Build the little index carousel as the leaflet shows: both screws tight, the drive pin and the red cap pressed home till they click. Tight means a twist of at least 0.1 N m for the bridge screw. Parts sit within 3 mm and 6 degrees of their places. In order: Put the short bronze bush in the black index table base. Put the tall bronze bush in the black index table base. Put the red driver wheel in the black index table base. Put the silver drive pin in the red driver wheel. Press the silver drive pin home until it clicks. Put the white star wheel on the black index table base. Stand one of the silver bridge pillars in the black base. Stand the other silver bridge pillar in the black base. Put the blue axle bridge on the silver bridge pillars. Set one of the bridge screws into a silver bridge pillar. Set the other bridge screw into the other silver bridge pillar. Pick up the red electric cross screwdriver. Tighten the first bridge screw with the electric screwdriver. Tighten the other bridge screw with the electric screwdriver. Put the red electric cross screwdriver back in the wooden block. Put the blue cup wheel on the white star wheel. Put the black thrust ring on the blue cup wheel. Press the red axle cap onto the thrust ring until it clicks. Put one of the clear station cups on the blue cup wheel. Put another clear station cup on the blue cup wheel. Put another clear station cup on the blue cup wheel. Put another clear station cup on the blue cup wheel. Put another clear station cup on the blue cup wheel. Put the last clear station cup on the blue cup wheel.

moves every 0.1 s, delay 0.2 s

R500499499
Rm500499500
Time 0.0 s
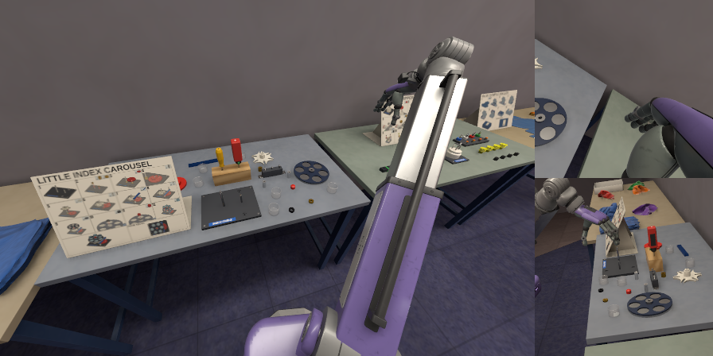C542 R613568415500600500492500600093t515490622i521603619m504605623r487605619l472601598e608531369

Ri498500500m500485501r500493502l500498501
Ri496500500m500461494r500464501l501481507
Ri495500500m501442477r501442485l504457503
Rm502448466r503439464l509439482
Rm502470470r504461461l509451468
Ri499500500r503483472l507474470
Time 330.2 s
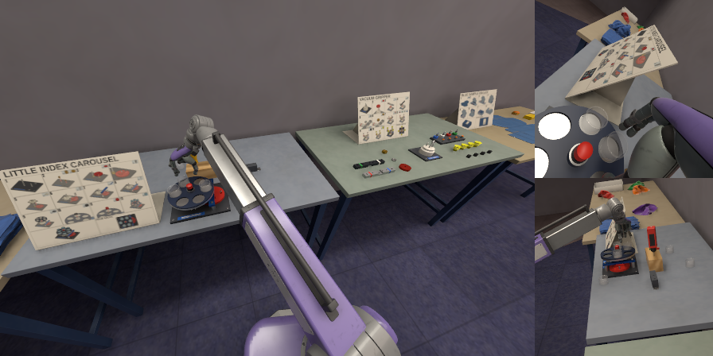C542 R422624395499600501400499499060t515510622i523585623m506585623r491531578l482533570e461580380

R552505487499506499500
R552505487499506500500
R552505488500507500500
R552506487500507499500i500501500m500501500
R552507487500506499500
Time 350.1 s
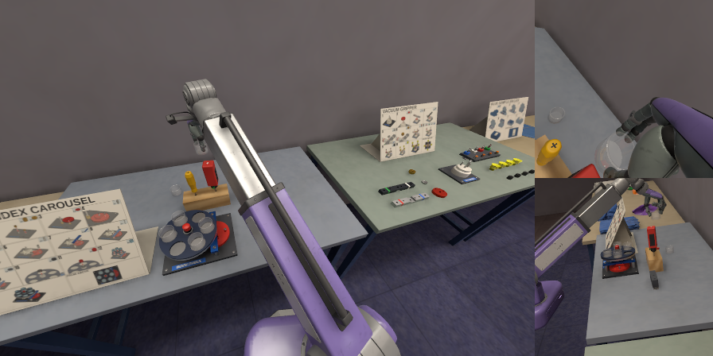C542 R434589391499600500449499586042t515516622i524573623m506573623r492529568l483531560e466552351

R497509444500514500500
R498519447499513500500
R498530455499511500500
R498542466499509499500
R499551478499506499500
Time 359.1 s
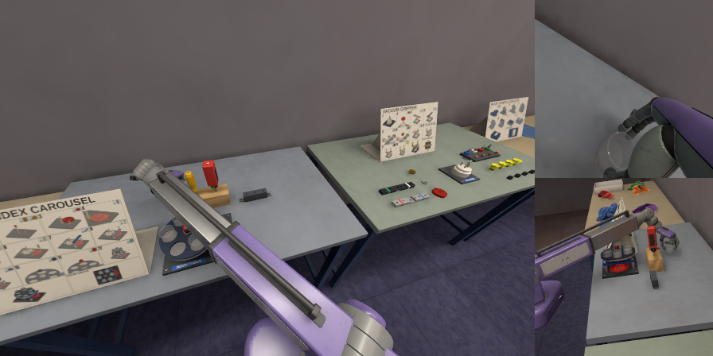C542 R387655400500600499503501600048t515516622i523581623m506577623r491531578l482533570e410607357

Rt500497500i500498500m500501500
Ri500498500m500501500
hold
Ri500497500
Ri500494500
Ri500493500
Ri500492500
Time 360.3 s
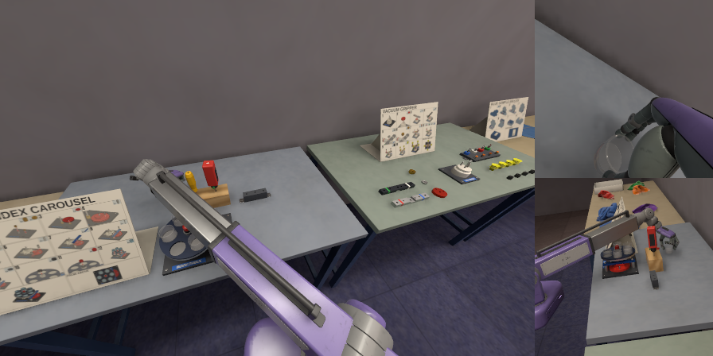C541 R387655400500600499503501600045t515513622i524570624m506576623r491531578l482533570e410607357

Rr500499496l501499496
Rr500499496l501500496
hold
Rr500499496l501500498
R501498500
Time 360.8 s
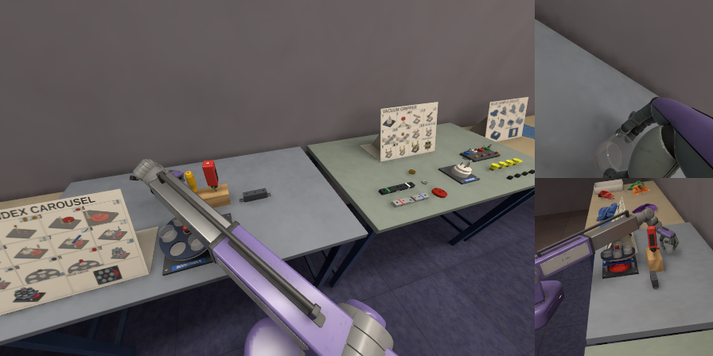C542 R387655400500600499503501600042t515515622i524571623m506573623r492530572l483531563e410607357

R501492500
R501484499
R501470499
R502458499
R503450498
R504447494
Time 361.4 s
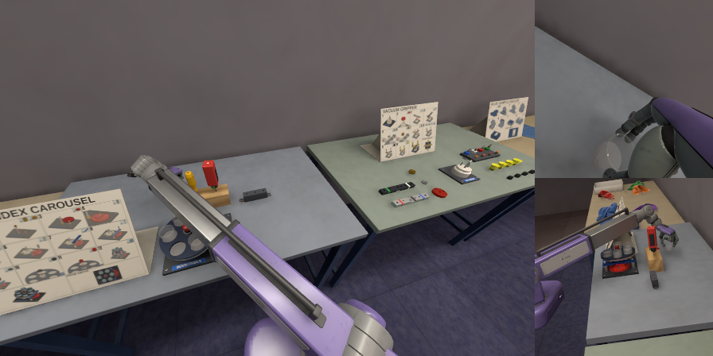C542 R387648400500600499503501600042t515515622i524571623m506573623r492529570l483531561e410601357

R507447486
R511451477500501500500
R516461466500503500500
R520471458500504500500
R523484452500504500500
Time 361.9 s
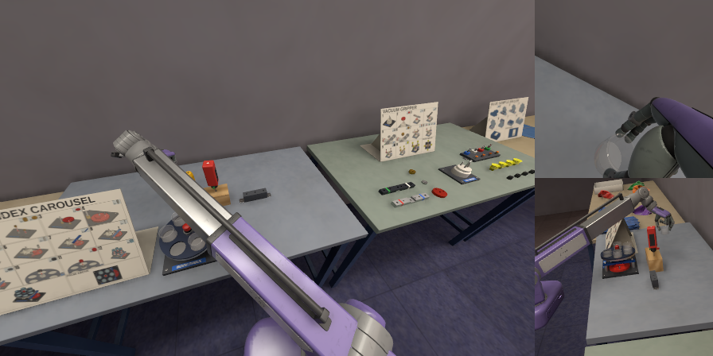C542 R389623395500600500503500600042t515515622i524571623m506573623r492529570l483531561e412579353

R524493450500504500500
R524497448500503500500
R525499448500504499500
R525500448499504499500
R524500449499504500500
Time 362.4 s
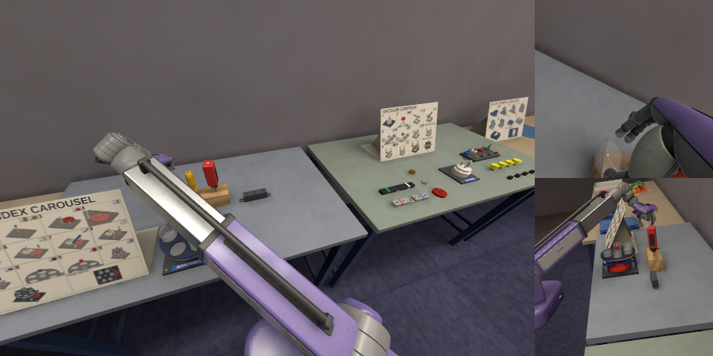C541 R399615374499600500509500600042t515515622i524571623m506573623r492529570l483531561e422573330

R525500449499504500500
R525501448499504499500
R524501448499504499500
R523503449499504499500
R523511452499504499500
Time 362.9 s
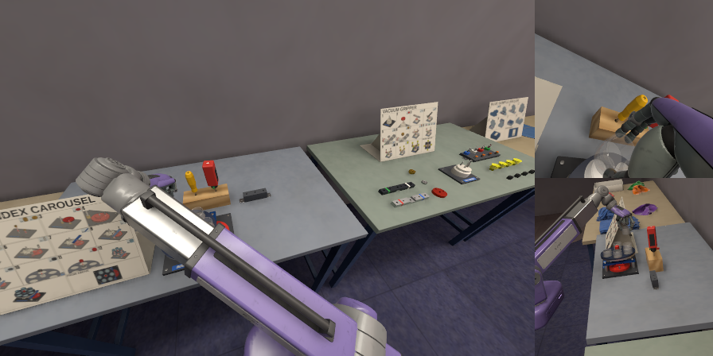C541 R413615345499600501517500599042t515515622i524571623m506573623r492529570l483531561e434574307

R521521457500503500500
R515533469499502500500
R510539481
R505532491499501499500
R502520497
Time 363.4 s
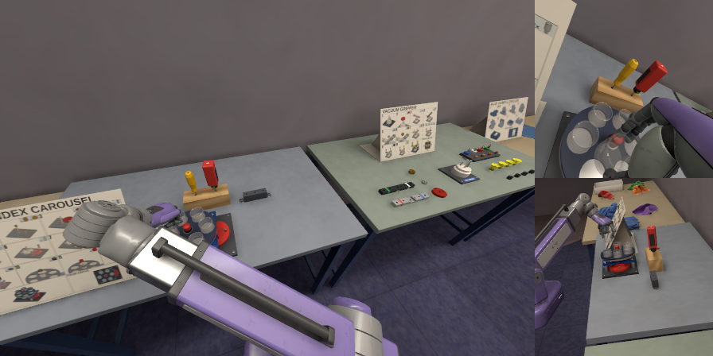C541 R423623322499600501522499597042t515515622i524571623m506573623r492529570l483531561e444582287

R500509500
R501503500
hold
R501499500
hold
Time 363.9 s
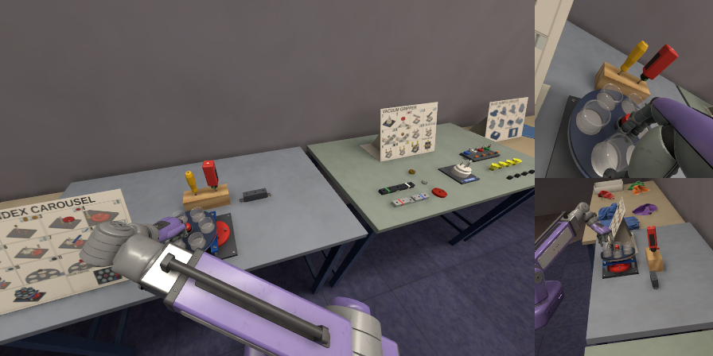C541 R424633320500600500523500597042t515515622i524571623m506573623r492529570l483531561e445591285

R500500501
R499502502499500499500
R499505502499500498500
R500506501
R501505500
hold
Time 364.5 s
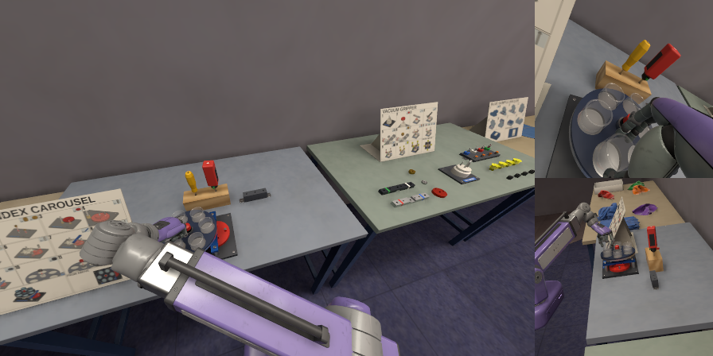C541 R424634321501600499523501597042t515515622i524571623m506573623r492529570l483531561e443591286

hold
hold
R501500500t501504500i499497500
Rt500499500i500499500m500499500r500500501
Ri500501500m500501500r500500501
Rr500500499
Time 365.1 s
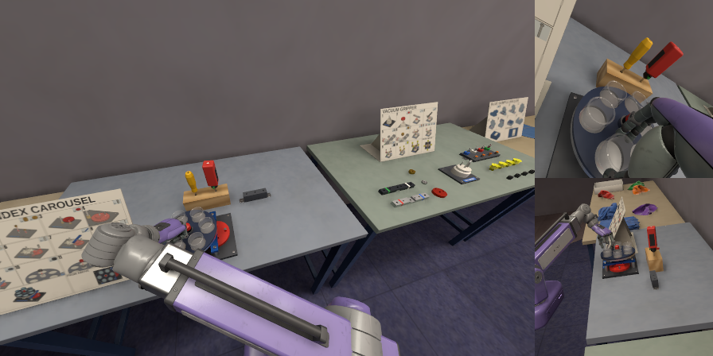C541 R424636321502600499523500597042t515515622i524571623m506573623r492529570l483531561e443593286

Rt500499500i500501500m500502500r500500499
R501498500i500501500m500502500
R501493500t500495500i500505500m500505500
R501485500t500499500i500504500m500503500r500501503l500500502
R501470501t500498500i500508500m500506500l499501506
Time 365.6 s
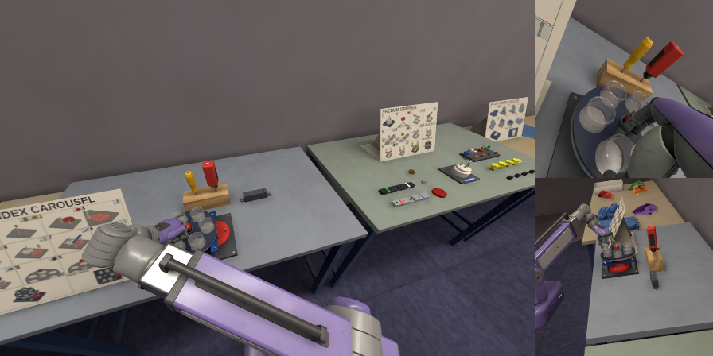C541 R424636321502600499523500597046t515513622i524573623m506575623r492529570l483531562e443593286

R501458501t500501500i500505500m500503500r500501503
R501451500500498500500t500497500i500507500m500505500r500501503l499501506
R501450500500497500500t500496500m500504500r499501503
R501454500500497500500t500493499i500507499m500507500r499501503l500501503
R502460500500497500500t500497500i500503500m500504500
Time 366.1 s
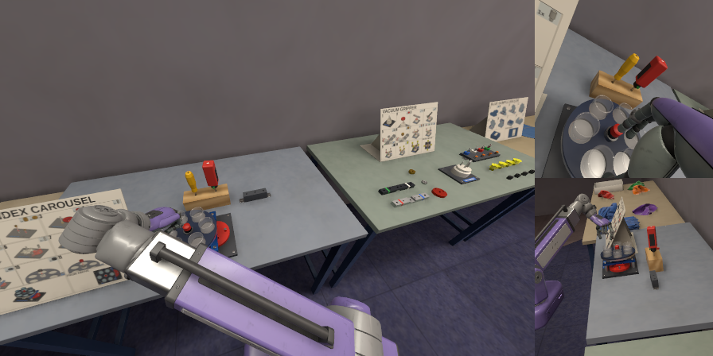C541 R424619321501600499522501597056t515510622i524582623m507581623r492530574l482532567e443579286

R502464501500496500500t500495500i500505499m500506500
R501466501500496500500l501500501
R501473500500497500500t500494500i500506499m500507500
R501480500500498500500t500495500i500506499m500506500
R501489500t500497500
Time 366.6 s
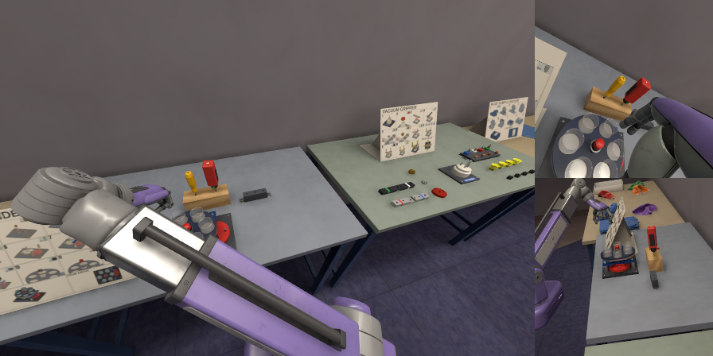C541 R424600321501600499516501599070t515503622i524589623m507588623r491531578l481532570e443561287

hold
Rt500501500
Rt500502500
hold
hold
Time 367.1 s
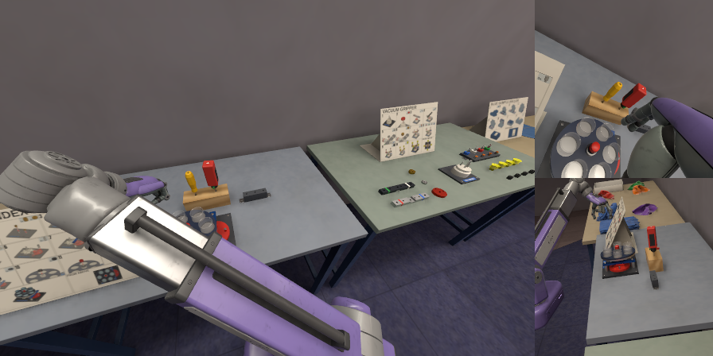C541 R424593320501600499514501599081t515498622i524595622m507595623r491531578l482532570e443557286

hold
hold
hold
hold
hold
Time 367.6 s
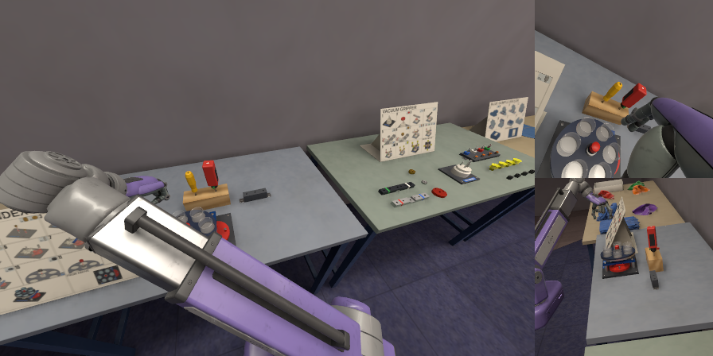C541 R424593320501600499514501599080t515500622i524595622m507595623r491531578l482532570e443557286

done
